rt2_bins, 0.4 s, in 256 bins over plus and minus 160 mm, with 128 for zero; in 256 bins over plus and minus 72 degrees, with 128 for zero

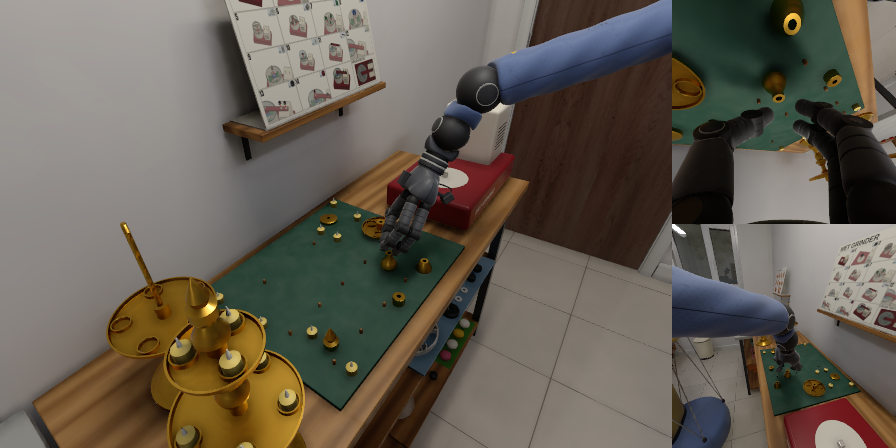R 695 -410 873, 24 52 -82, -65 71 27, 26, tips 0 -25 177, 15 24 178, -15 24 178. Base. Camera 421 186 1373, 47 -67 -57, -84 -55 -5

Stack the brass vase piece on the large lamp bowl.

0 129 126 109 128 127 128 214 128 128 128 128 128 128 128 128 128 128 128 128
